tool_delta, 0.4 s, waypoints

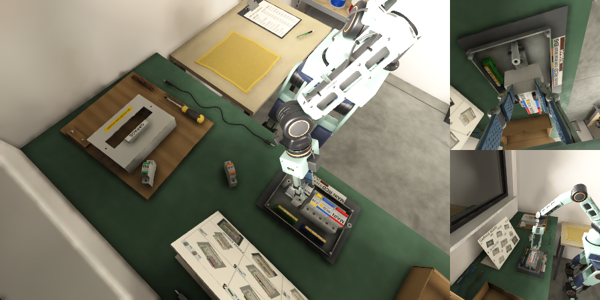R 286 644 176, 39 87 -32, 63 0 78, 43. Base. Camera 755, 5 91 42, 100 -6 0

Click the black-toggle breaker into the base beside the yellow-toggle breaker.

R497499525500500500491 B500500500
